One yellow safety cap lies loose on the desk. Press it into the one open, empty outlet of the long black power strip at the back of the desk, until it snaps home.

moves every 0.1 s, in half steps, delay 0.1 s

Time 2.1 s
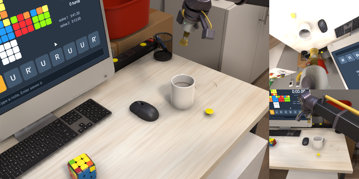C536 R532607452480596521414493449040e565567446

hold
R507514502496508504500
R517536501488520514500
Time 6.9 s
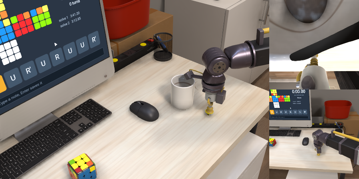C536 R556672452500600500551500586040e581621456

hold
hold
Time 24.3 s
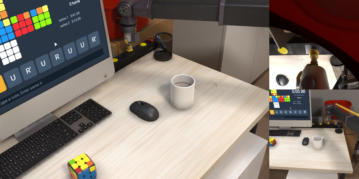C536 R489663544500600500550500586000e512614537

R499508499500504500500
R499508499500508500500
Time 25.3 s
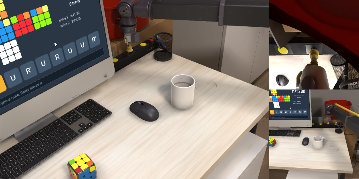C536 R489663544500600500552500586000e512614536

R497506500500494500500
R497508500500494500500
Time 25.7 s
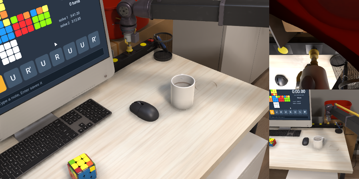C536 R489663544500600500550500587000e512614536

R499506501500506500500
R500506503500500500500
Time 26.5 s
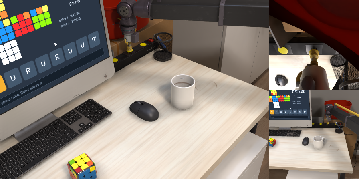C536 R489663544500600500551500586000e512614536

R504508499499496499500
R501506499499492499500
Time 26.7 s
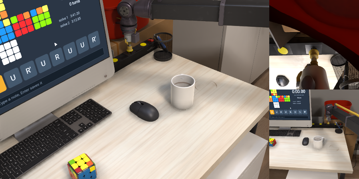C536 R489663544500600500551500586000e513614536

R500506500500496500500
R499508501500504500500
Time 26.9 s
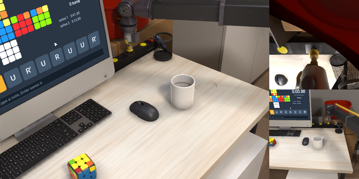C536 R489663544500600500549500587000e513614536

R497508500500508500500
R496506501
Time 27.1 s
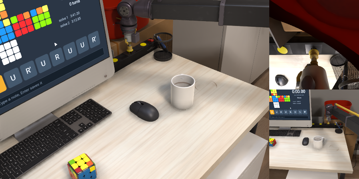C536 R489663544500600500551500586000e513614536

R494506503500498500500
R494508503500492500500
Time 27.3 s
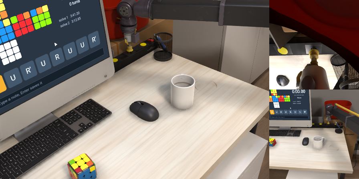C536 R489663544500600500552500585000e512614536

R494508503
R496508504500502500500
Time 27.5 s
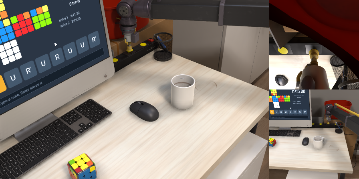C536 R489663544500600500549500587000e512614537

R496506504500506500500
R498506504500506500500
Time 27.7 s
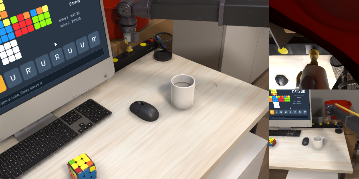C536 R488664544500600500551500586000e512614537

R500508503501500501500
R503508503501494501500
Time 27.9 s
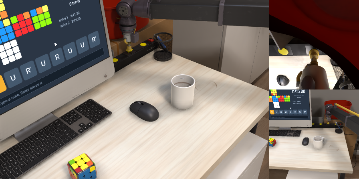C536 R488664544500600500552500585000e512614537

R503508503500494500500
R505506503
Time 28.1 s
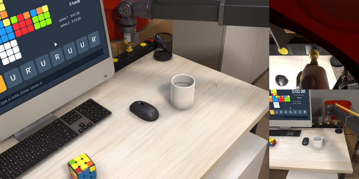C536 R488664544500600500550500587000e512614537

R507506502500506500500
R508508500500508500500
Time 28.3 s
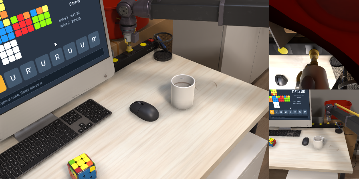C536 R489664544500600500550500587000e512614537

R508508500501502499500
R508508500501494499500
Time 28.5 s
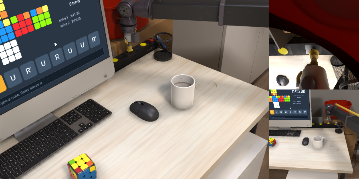C536 R489663544500600500552500585000e513614537

R507506499500494500500
hold
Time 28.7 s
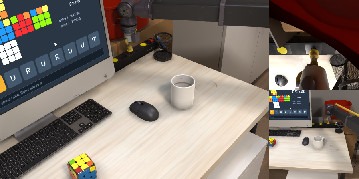C536 R489663544500600500550500587000e513614536

R504508499499504499500
R501508499499508499500
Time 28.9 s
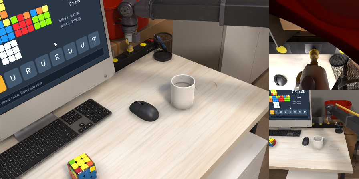C536 R490663544500600500550500587000e513614536

R499506499500504500500
R496506498500496500500
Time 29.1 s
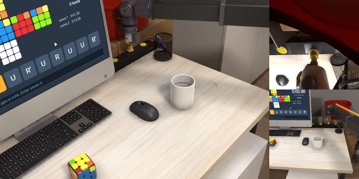C536 R490663544500600500552500585000e513614536

R495508497500492500500
R492508497
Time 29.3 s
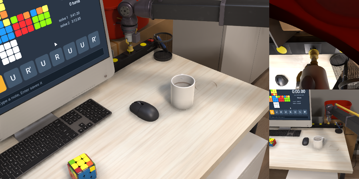C536 R490663544500600500550500586000e513614536

R490506498500502500500
R489508499500508500500
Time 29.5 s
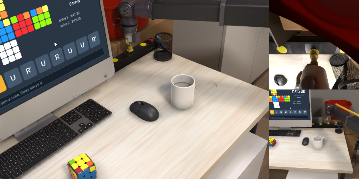C536 R489663544500600500549500587000e513614536

hold
R494508500500498500500
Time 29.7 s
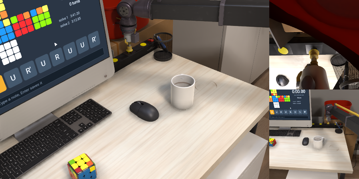C536 R489663544500600500552500585000e512614536

R496508501500494500500
R496508501500494500500
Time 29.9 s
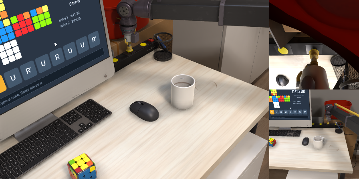C536 R489663544500600500551500586000e512614536

R497506500500500500500
R497508500500506500500
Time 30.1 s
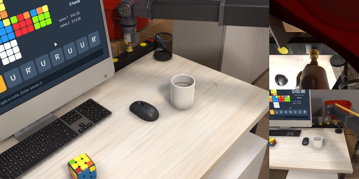C536 R489663544500600500549500587000e512614536

R497508500500506500500
R497508500500502500500
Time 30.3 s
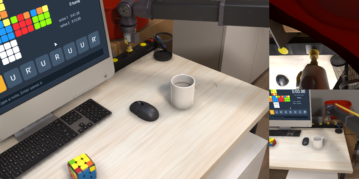C536 R489663544500600500552500586000e512614536

R500506500500494500500
hold
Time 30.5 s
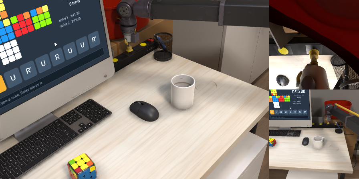C536 R489663544500600500552500586000e512614536

R500508500500496500500
hold
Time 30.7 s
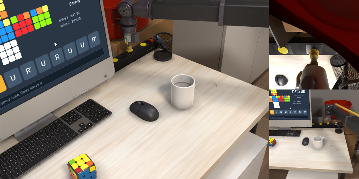C536 R489663544500600500549500587000e512614536

hold
R500514500500502500500
R500520500
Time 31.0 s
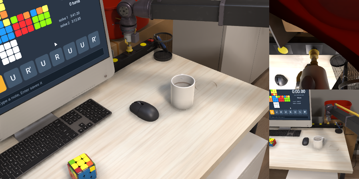C536 R489663544500600500549500587000e512614536

R500526500
R500532500499502499500
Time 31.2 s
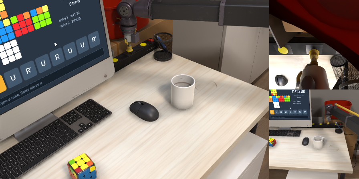C536 R489664544499600500550500587000e512615536

R499538501
R499544501
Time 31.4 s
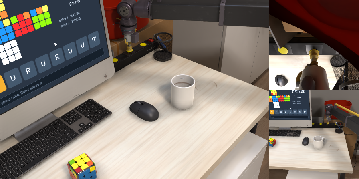C536 R489664544499600500550500587000e512615536

R499550501
R500556500
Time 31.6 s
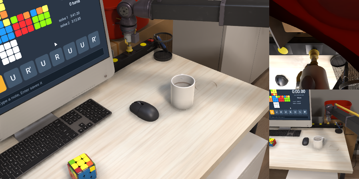C536 R489664544499600500550500587000e512615537

R500562500
R494510503499500499500
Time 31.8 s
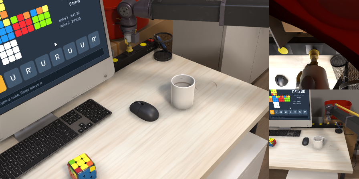C536 R489664544499600500550500587000e512615537

hold
R496510501
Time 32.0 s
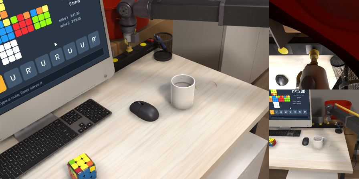C536 R488664545500600499550501587000e512615537

hold
R500498500
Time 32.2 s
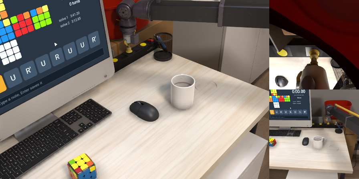C536 R488665544500600499550501587000e512616537

R500502500
R500506500
R499512501
